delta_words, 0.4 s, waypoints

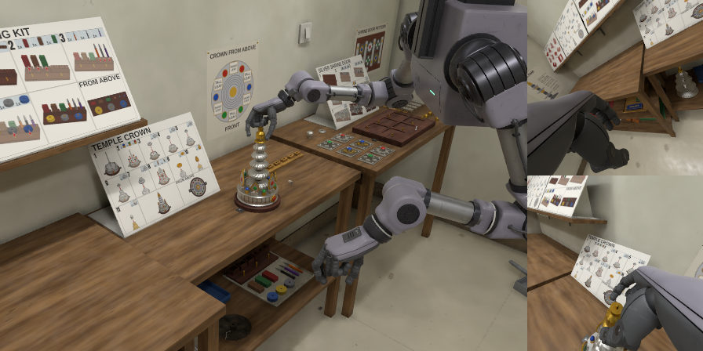R 13 634 1547, -19 88 -44, -95 -6 30, 29, tips 15 15 124, 23 75 126, 5 43 68, -12 42 60, -27 39 55. L 193 691 884, -6 100 -6, 100 5 -4, 40, tips 15 -19 124, 23 -75 125, 5 -74 125, -11 -40 66, -27 -38 59. Base. Camera 888, 2 45 89, 100 -5 0

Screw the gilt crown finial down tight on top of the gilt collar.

R left 6 up 2 near 4 tipaway 15 ccw 22 tipright 1 open 23t500484500i502518500m500500506r500499505l500499505 L right 1 open 1t500500500r500500500l500500499 B500500500
